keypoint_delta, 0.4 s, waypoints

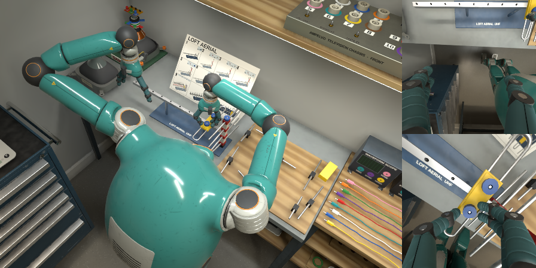R 87 1037 882, -1 100 0, 100 1 7, 31, tips 0 -25 145, 12 23 146, -12 24 146. L -206 852 877, 0 100 0, 80 0 -60, 126, tips 0 75 145, 12 -74 147, -12 -74 147. Base. Camera 1186, 5 78 62, 100 -6 0

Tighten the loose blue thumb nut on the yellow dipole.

R501501500520499455481499540t500500500i500499500m500500500 L500500500 B500500500
